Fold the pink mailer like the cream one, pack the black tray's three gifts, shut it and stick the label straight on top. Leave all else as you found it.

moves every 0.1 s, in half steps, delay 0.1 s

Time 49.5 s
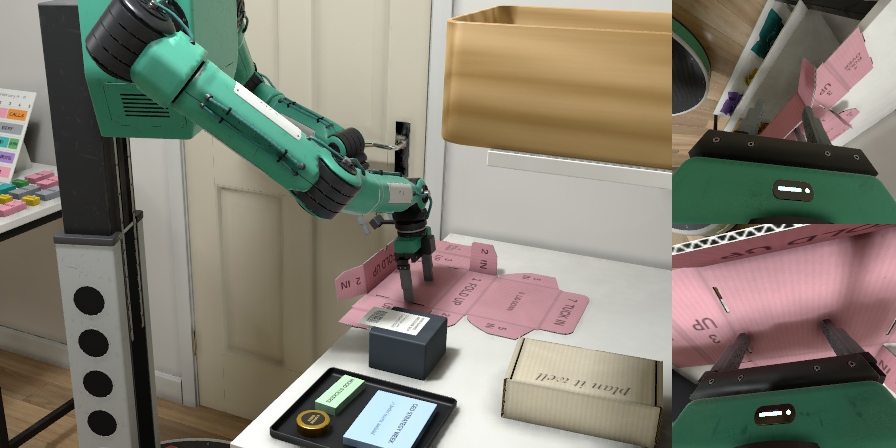C520 R546691658516598492546500589110e494608587 L527674712540590480591460500056e439602784

L499512510514534494500e510482512
L498522514513530495500e510486510
L499536516511526494500e507492504
L502558515510520495500e504510493
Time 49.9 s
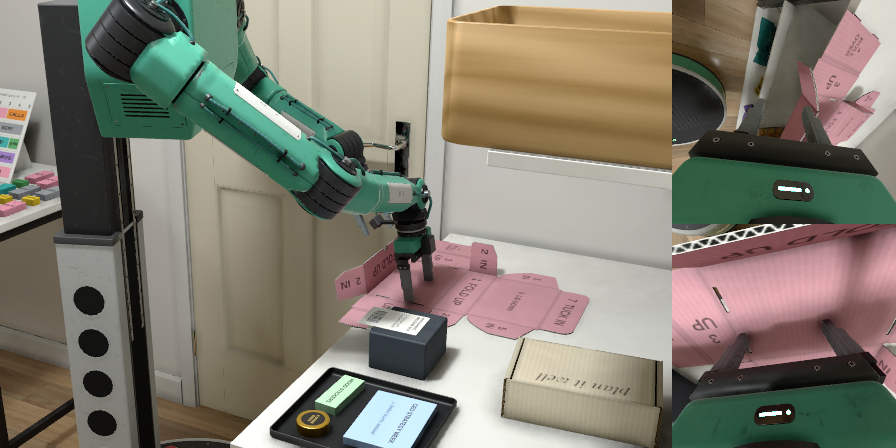C520 R546691658516598492546500589110e494608587 L526677715539590480586457472056e441598786

L508570515507514496500
L519558518504510498500
L531534523
L546518524501502501500
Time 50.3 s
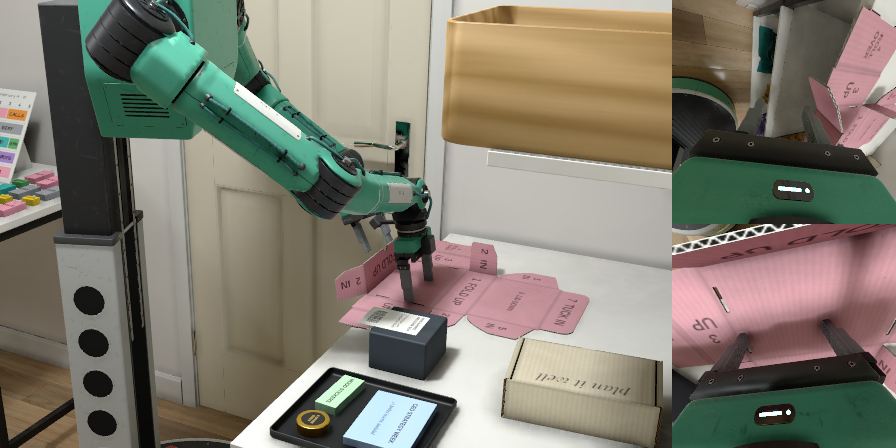C520 R546691658516598492546500589110e494608587 L528690718539590480580456460056e443601784

L559508522503500503504
L562500506506500508500
L559494487508500515511
L544488467511498524500
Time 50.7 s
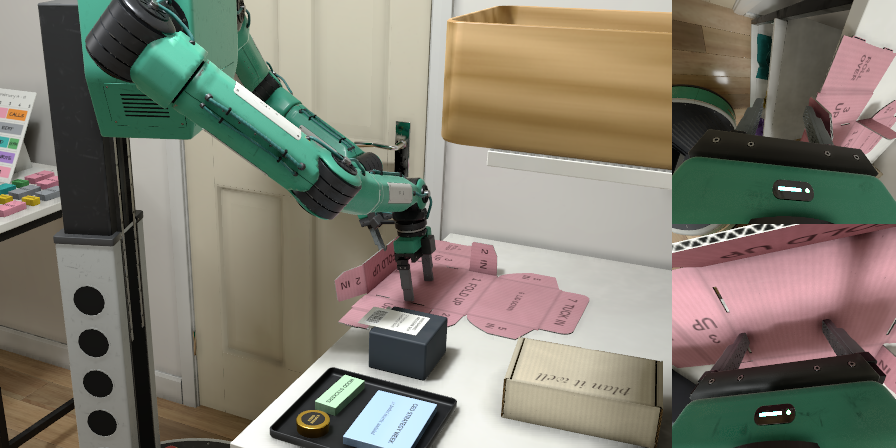C520 R546691658516598492546500589110e494608587 L541692722535592482582461457068e454604779

L528480458515498528500
L511472450517500529500
L497468445515500528495
L485474442512500522500
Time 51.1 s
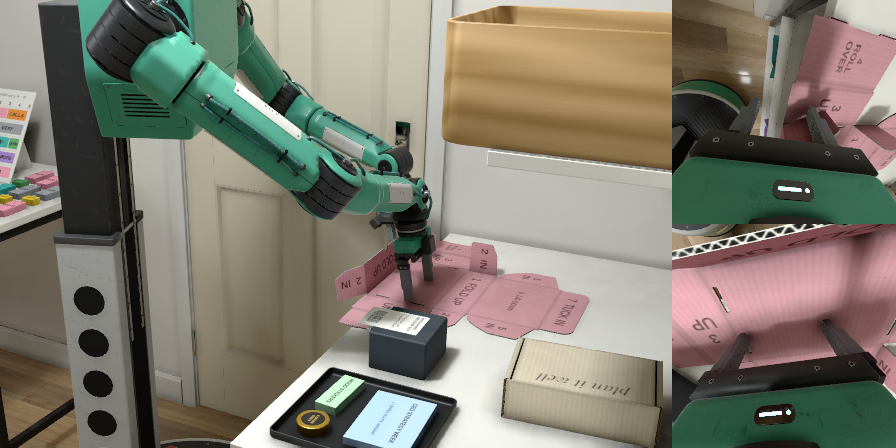C520 R546691658515598492546500589110e494608587 L546688714517598491587480455070e465608772

L478484441508500515480
L476494447503500508500
L476500456502500504464
L480502465
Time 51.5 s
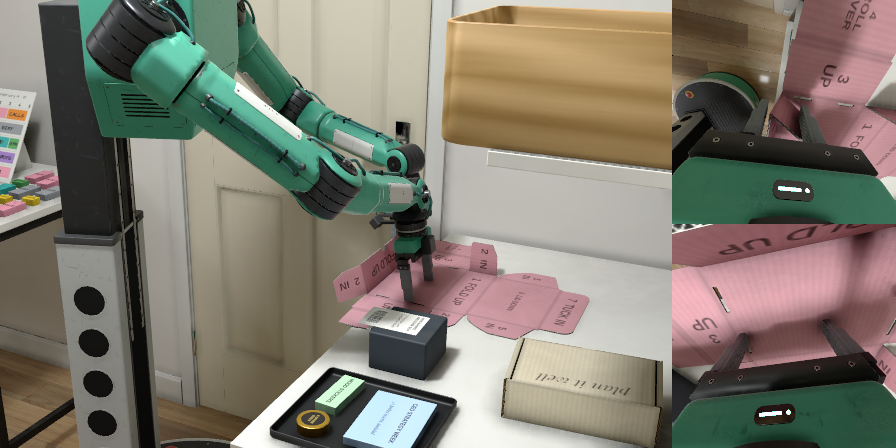C520 R546691658515598492546500589110e494608587 L541684700505600498589494455036e472613764

L488500475
L494500483
L503500494500500500531
L518498501
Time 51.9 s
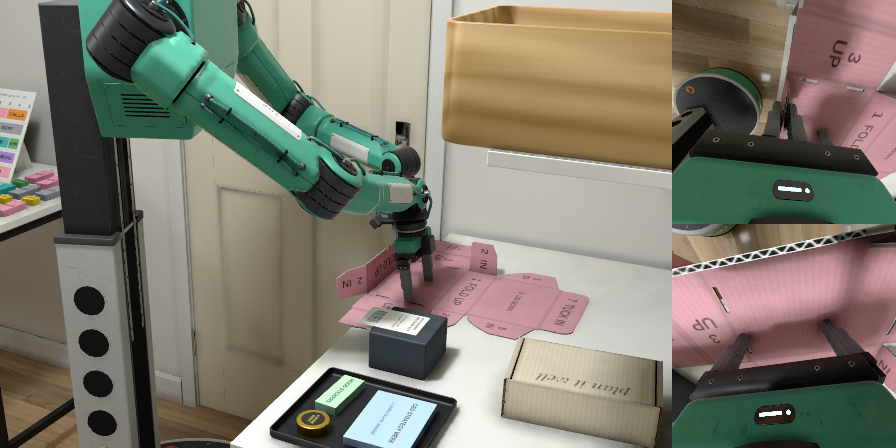C520 R546691658515598492546500589110e494608587 L539684696505600498589495454014e472614762

L533498512500500500525
L536498523499500499500
L534498534497500497500
L531498546498500496500
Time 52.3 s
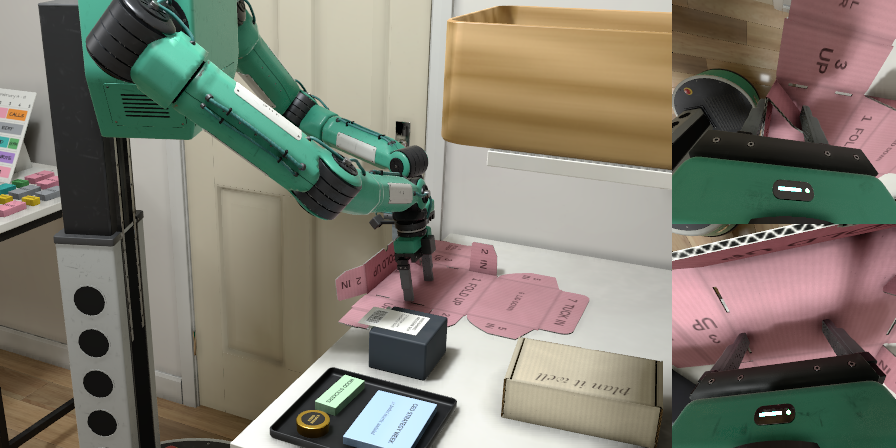C520 R546691658515598492546500589110e494608587 L544684698505600498589494455050e474613762

L528498546498500496500
L518500528
hold
hold
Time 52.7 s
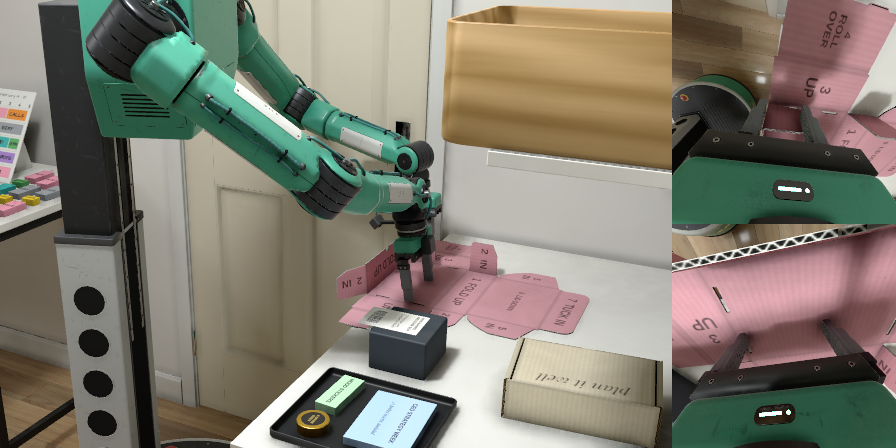C520 R546691658516598492546500589110e494608587 L549683706508600496589492455050e474611765

L500500500
hold
hold
hold
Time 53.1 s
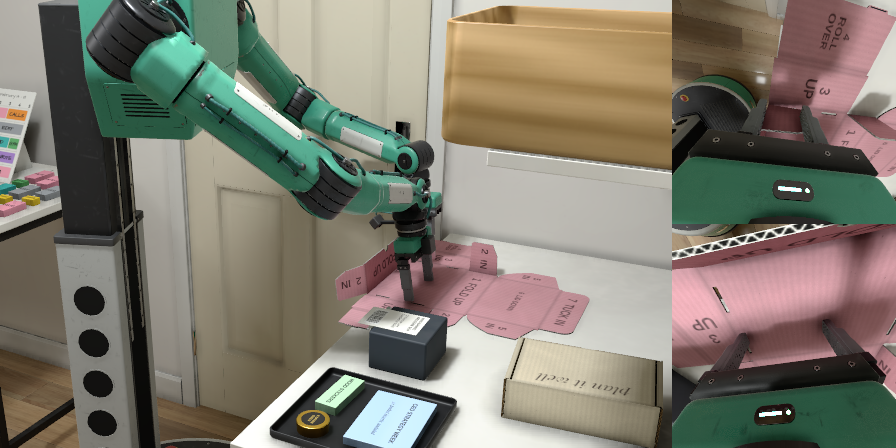C520 R546691658515598492546500589110e494608587 L549683706508600496589491455050e474610765

L498506520491492489460
L493512540482484478460
L490512551478482474460
L490510551478482474477e428484545
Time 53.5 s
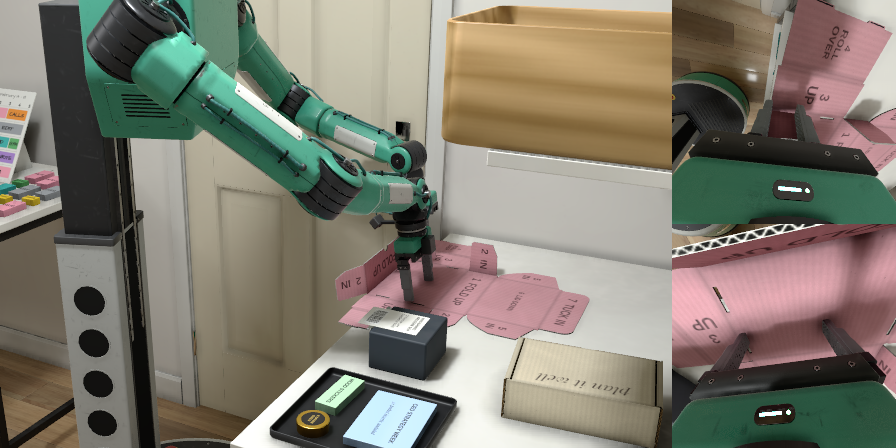C520 R546691658515598492546500589110e494608587 L549684711516598491590482461023e468609770

L492510550479482475500
L493510548479482475500
L495512547479480475500
L494516544479480475500
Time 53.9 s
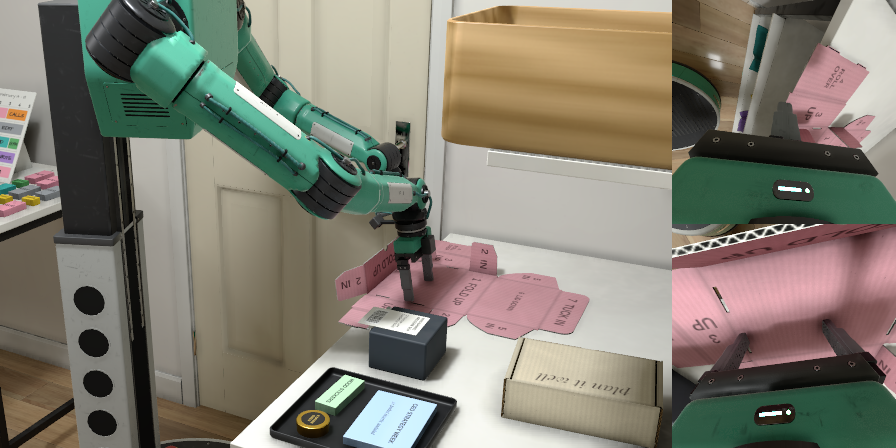C520 R546691658516598492546500589110e494608587 L547686722537591479589459478000e453605779

L500522530477480478500
L506530517474480484500
L512536508473478485500
L514538502474478487500
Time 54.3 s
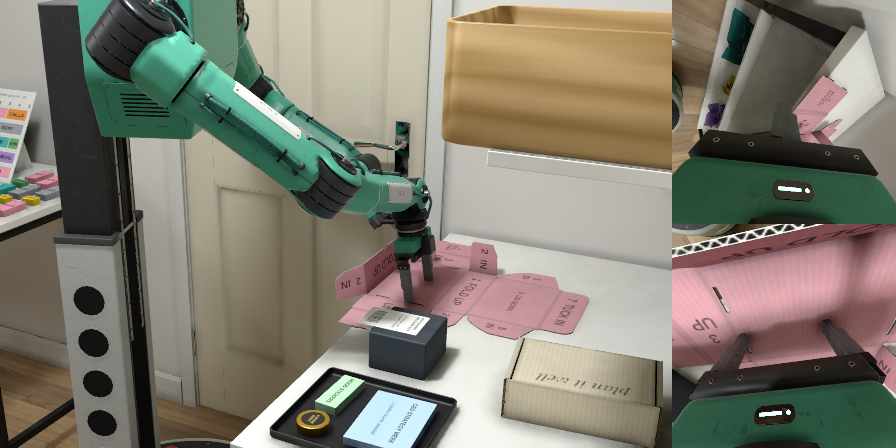C520 R546691658516598492546500589110e494608587 L547692729556577470582442504000e442607780

L517536497473478488500
L522530494473478491500
L534518488473478497500
L539504482473480500500
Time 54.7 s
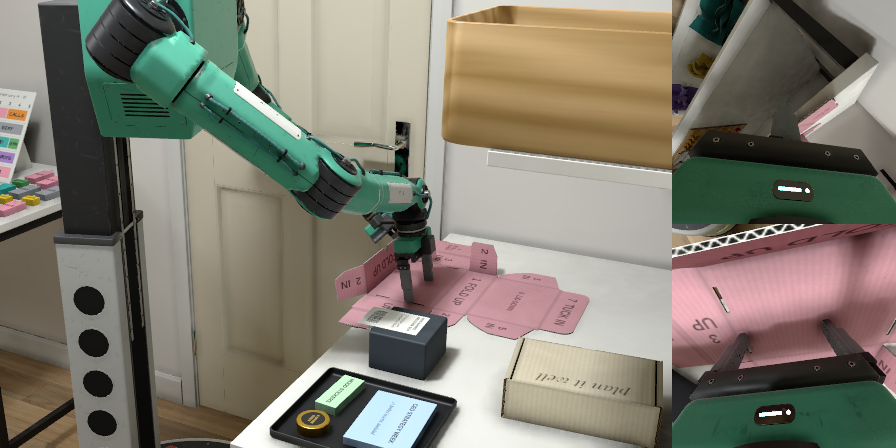C520 R546691658516598492546500589110e494608587 L550699728566567466575439527000e442611776

L531488485477482504500
L517472491480484506500
L505454494479482511500e459518489
L504436498478480512500e451520488
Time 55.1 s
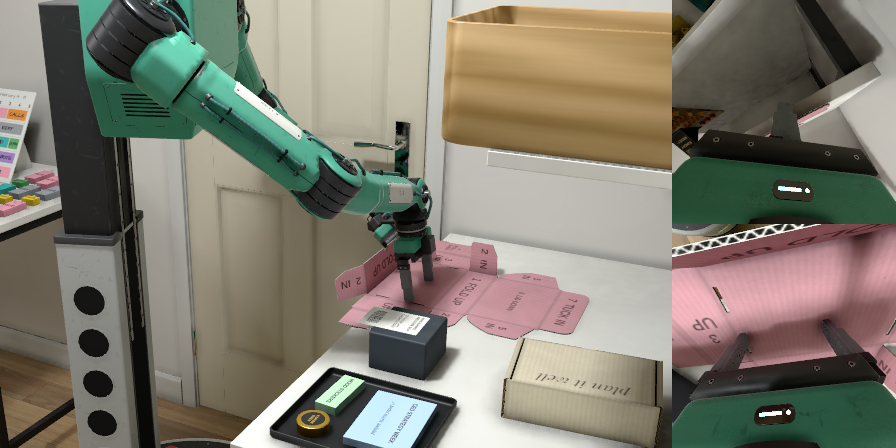C520 R546691658515598492546500589110e494608587 L556695725570562464570449550000e442614773

L504434501478478515500
L507438501478476518500
L507442498477476519500
L504440496478476518500
